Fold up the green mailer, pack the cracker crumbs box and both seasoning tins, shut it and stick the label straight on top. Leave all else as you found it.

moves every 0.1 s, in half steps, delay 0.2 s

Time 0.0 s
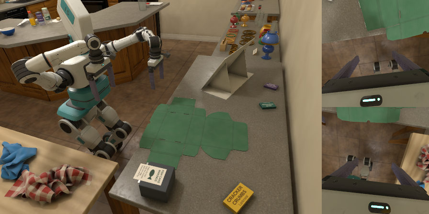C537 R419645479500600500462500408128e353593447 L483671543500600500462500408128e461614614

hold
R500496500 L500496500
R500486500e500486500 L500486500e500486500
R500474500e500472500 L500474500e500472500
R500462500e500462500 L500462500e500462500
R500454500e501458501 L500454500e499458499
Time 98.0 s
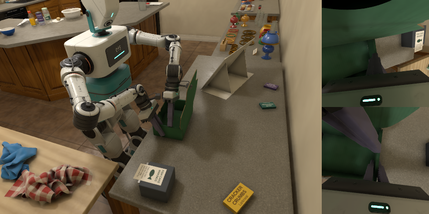C537 R491692449542589485467500405013e427615394 L499677446489591459470458414000e510610548

R481402504500500503500 L523448618
R462406495504500513500 L526480613e519484608
R438400484508500523500 L521490593503500500500
R423396479509500524500 L505488596508500500500
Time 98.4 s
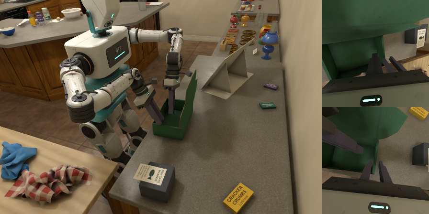C537 R487667449540590486468500405026e423600391 L503667467491592463470462412000e515603569

R420396479510500526500 L495484609514500498500
R421394480509500527500e469478496 L492482614516500496500e492470576
R421394480509500527500e463462499 L492480614519502496500e486468576
R421396480510500529500e460452502 L492482614519502496500e483476573
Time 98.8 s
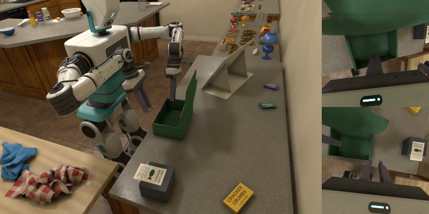C537 R473647445526596491468500405026e414592389 L504664486492594467470466411000e515600583

R424398481510500526500e466456505 L489482614517500498500e476482574
R441420487508500520500e474462505 L489480614517500498500e472482575
R462448492505500514500e481468506 L491480616519500496500e468484574
R480474497503500509500 L492480614519500496500e464488575
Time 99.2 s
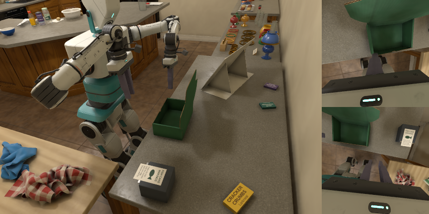C537 R456624441507600498468500405026e406584389 L502659510495597478469478408000e511595600

L492482614517500498500e458494575
L491482616517500498500
L491482610517500498500
L493486586514500498500
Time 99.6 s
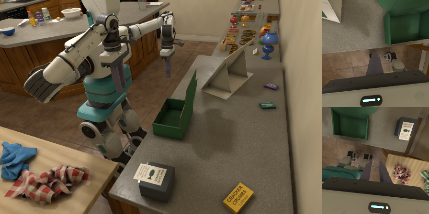C537 R451616439500600500468500405026e403580390 L500655535498599490468490406000e503593617

L495490556511500498500
L499496528
L500498508
hold
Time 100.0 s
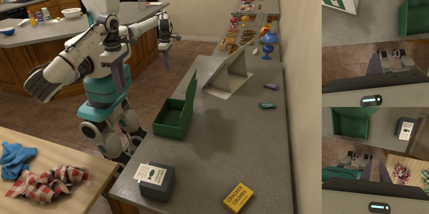C537 R451616440500600500468500405026e403580390 L498652554500600500468500405000e493593629

L500500500
B501500500
B508500501
B521500503
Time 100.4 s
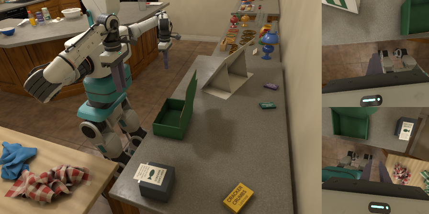C537 R451616440500600500468500405026e403580390 L498651555500600500468500405000e494593629

B536500506
B548500507
B555501508
B558501509
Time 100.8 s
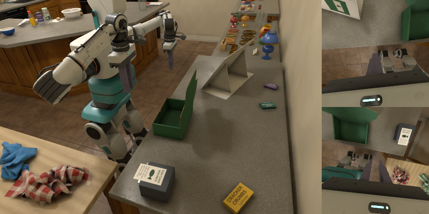C537 R465616435501600500469500405026e419580385 L511651551500600500470500405000e505593625

B557500509
B551500508
B541500506
B529500504
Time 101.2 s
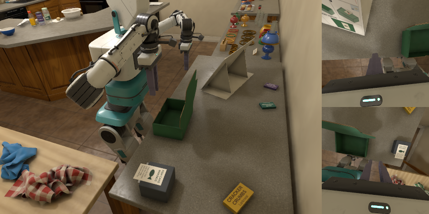C537 R488617429500600500471500404026e439580378 L532652546500600500472500404000e521593620

B515500502
hold
hold
hold
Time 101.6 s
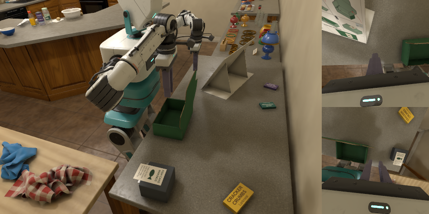C537 R500617426500600500472500404026e455580374 L542652543500600500473500404000e533593617

hold
hold
hold
R505504493500498500509
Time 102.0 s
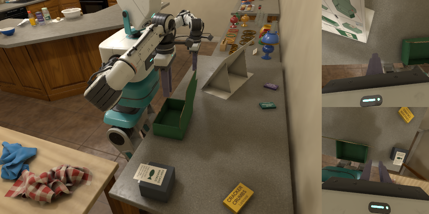C537 R499617426500600500472500404026e454580374 L541652543500600500473500404000e532593617

R533530464502486493500
R561560433504472486518
R572572418504466483500
R574572417503464482527
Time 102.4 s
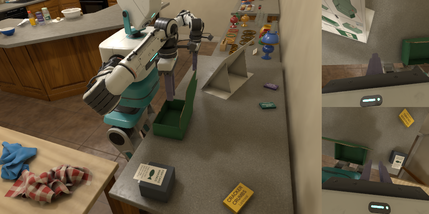C537 R504621421504600501480502402026e453583373 L541652544500600500473500404000e533593617

R575572415502464480500
R575574415502466480509
R575574415503466482500
R576572417503464482509e496520498
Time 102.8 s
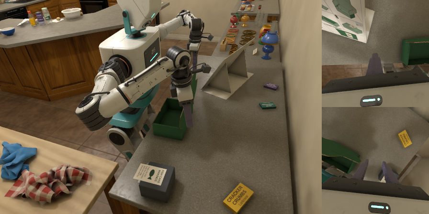C537 R520637403515599507507506400062e445594370 L541652543500600500473500404000e533593617

R577572414502464480500e510516499
R577572414502466480508e524520501
R575574415502466480500e537520503
R575572418502466480509
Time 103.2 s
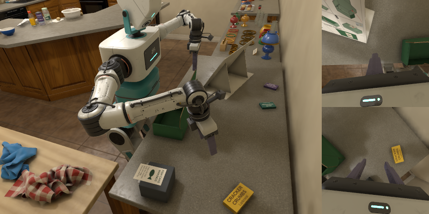C537 R536653384524596516534507406079e445599369 L541652543500600500473500404000e533593617

R570566425501470483500
R564560430500472484500
R556550439501476486504
R545540454501482489500
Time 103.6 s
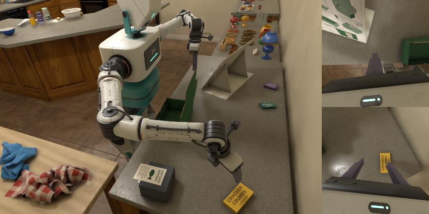C537 R552668367531592526557504418088e457604371 L541652543500600500473500404000e533593617

R531526471501488492500
R515510487
R505502496
hold
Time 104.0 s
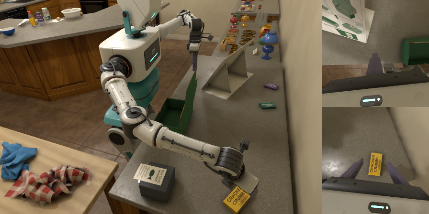C537 R560675359533589531567501426092e472610376 L541652543500600500473500404000e533593617

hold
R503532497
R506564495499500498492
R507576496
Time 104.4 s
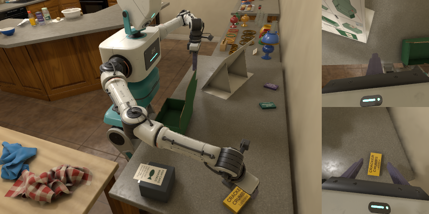C537 R560676358534589531567500425092e473610376 L541652543500600500473500404000e533593617

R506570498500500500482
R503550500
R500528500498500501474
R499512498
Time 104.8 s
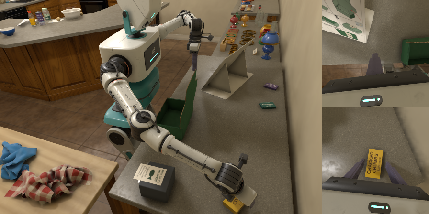C537 R561692358534589531567501426074e478617380 L541652543500600500473500404000e533593617

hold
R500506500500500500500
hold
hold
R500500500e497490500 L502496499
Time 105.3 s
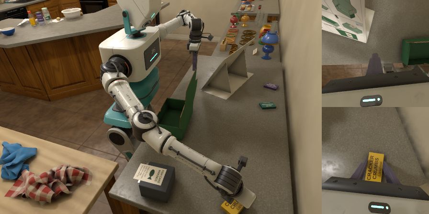C537 R561693358534589531567500426057e479619381 L541652543500600500473500404000e533593617

R500486500e499476498 L502482499e500482500
R500470500e500466500 L500466500e500468500
R501460502e501460502 L498462501e500460500
R500466500e500466500 L500470500e500466500
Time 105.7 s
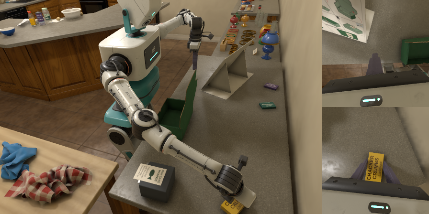C537 R561692358534589530567500426057e479616381 L541649543500600500473500404000e533592617

R500482500e500482500 L500484500e500482500
L500496500
R500500500
hold
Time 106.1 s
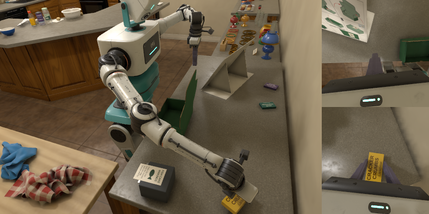C537 R561686358534589530567500426057e479610381 L541643543500600500473500404000e533585617

hold
R493484522 L512488527499500498516
R485470544 L524476553499502496500
R478464555 L526472562499502496531
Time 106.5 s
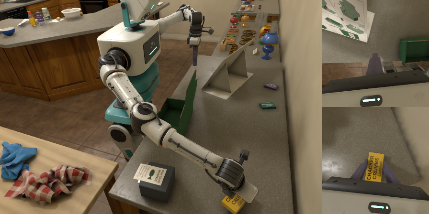C537 R561685360534589530567500426057e476609379 L542643545500600500473500404000e531586619

R476460565 L532470572499500496500
R471452580 L542462590499502496540
R467444591 L545456603499502493530
R465442595 L547454605499502493524
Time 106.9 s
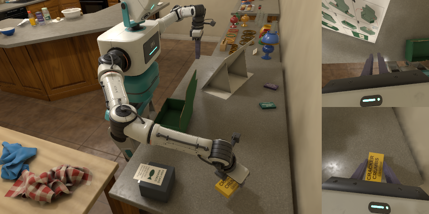C537 R556678371534589530566500425057e464605374 L548637559503600499472499404028e521588626

R467444594 L548454603499502493500
R468446592 L548456603499502493516
R476456573e478478495 L540464587
R485474541e492488499 L528474560502500496500
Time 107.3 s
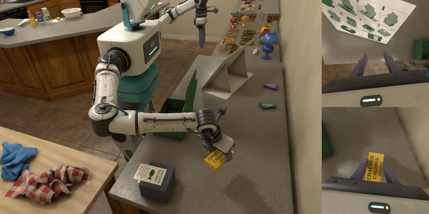C537 R549665391534589530566499425057e451600370 L558626582508600496470499404073e508592633

R493488519e497498500 L523480543502500496500
R494494515e500498500 L520482539502500496500
R496492517e499494498 L519484541502500496500
R496492511e499496496 L519482541500502497515e497498500
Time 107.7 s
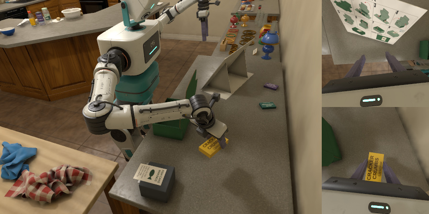C537 R545660400534589530567500425057e448597370 L564621595510599496470499405079e505592635

R498496504 L519482541500502497500e497492500
L519482541500500497500e497494500
L521482543499500496500
L521482543499500496509
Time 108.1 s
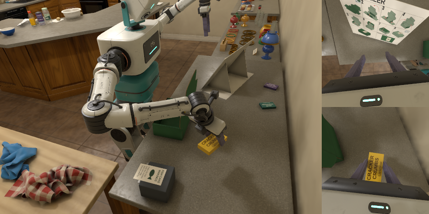C537 R545659402534589530567500426057e448597370 L569617604512599495469499405080e504592635

L518482543500500497500
L518482540
Re502502499 L513486528502502499500e502494499
Le499502498
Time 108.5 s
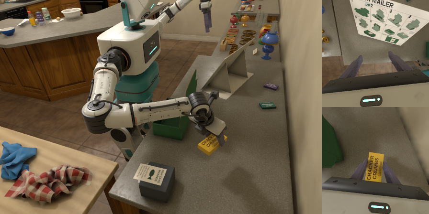C537 R545659402534589531567500426057e448596370 L573612615515599494469499405100e505590635

L500500503e499506498
Le500502497
Le500500497
Le500500497
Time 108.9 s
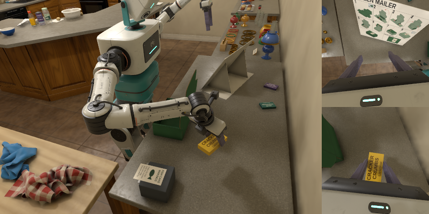C537 R545659402534589531567500426057e448597370 L574612616516599494468500405100e504589635

Le499498498
Re502500499 Le493490501
hold
hold
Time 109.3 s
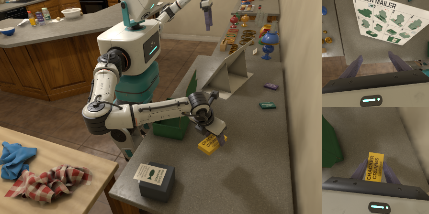C537 R545659402534589531567500426057e448598370 L574612616516599494468500405100e504589635

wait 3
R498498501 L498498501
hold
R500498500
hold
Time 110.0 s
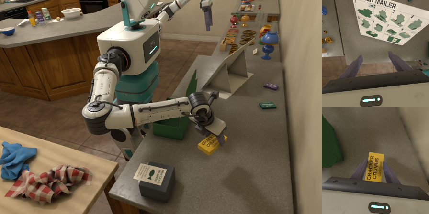C537 R545659402534589531567500426057e448598370 L574611616516599494468500405100e504588635

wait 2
B499500496
B498500490
B497500483
B496500477
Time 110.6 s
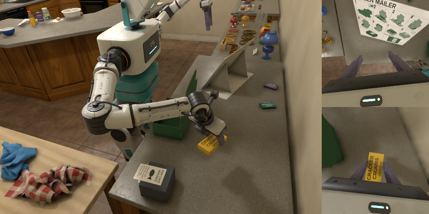C537 R544659401534589530566500425057e445598370 L575611616516599494467500406100e505588634

R499500499 L501500499 B495500471
B494500465
B493500460
L499500499 B492501454
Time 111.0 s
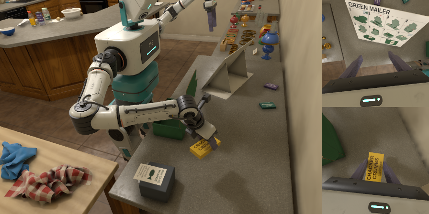C537 R535659396536589528561500421057e436598371 L580611608515599493461500408100e511588631

B491501449
L500500500 B490500444
R498498499 L501500498 B489500440
B489501436
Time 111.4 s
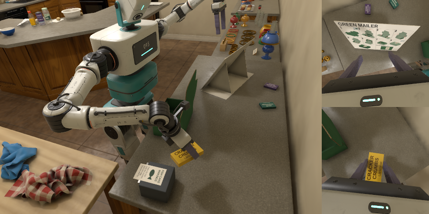C537 R516659386539589523550500413057e414598375 L589611590514599491449500414100e524588623

B488501432
B487501428
B487501425
R497500501 B487501422
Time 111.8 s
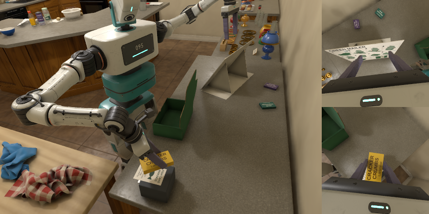C537 R481659377543589513529500404057e376598391 L599612559512599488431500428100e545588602

Le497494501 B486501420
B486501419
L500498500 B486501418
B486501417
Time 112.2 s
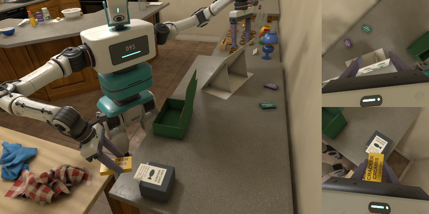C537 R448659375545589504508500400057e351597408 L601611528509599486417500444100e556588585

L500500498 B485501416
B485501416
B486501417
B486501419
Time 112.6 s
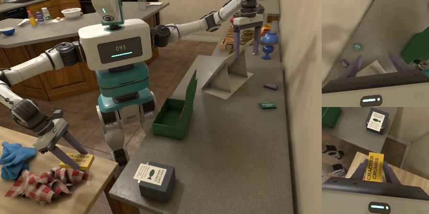C537 R409659382545589492483500401057e323597439 L595611491505599485406500467100e567588558

B486501420
B486501422
B487501425
B488501428
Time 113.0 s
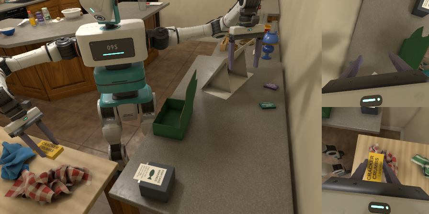C537 R373659399542589481459500409057e304597475 L581611457501599484400500491100e570588529

B488501431
L501500502 B488501434
R500500500 B489500439
B490500444
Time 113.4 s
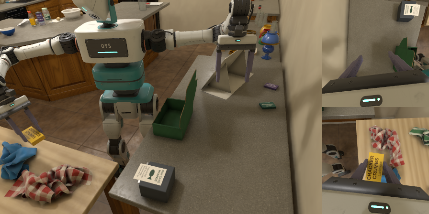C537 R345659421536589473439500420057e295597511 L561611431497599484401500514100e566588504

B491501448
R502500499 B492501453
B493500459
B494500465
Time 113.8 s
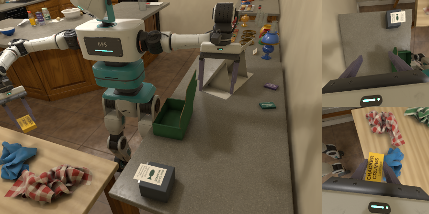C537 R327659443531589466426500432057e294597539 L542611415495599485405500531100e560588485

L500500500 B495500470
R501498499 L503500500 B496500476
B497500483
R500500497 L501500501 B498500489
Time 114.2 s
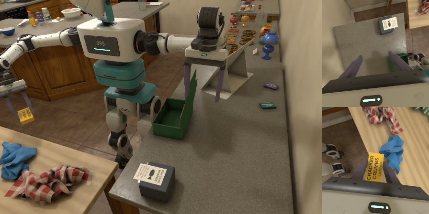C537 R317659459527589463419500442057e296597560 L527611405493599485409500542100e553588473

hold
B494500500
B483500504
B468500508
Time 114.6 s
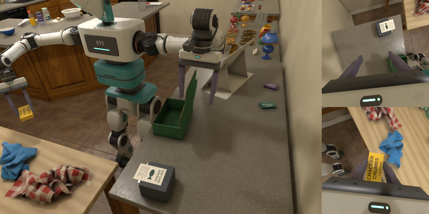C537 R315659462526589462417500444057e297598563 L524611404492599485411500545100e552587471

B456500511
B446499513
R501498501 B441499514
B440499514
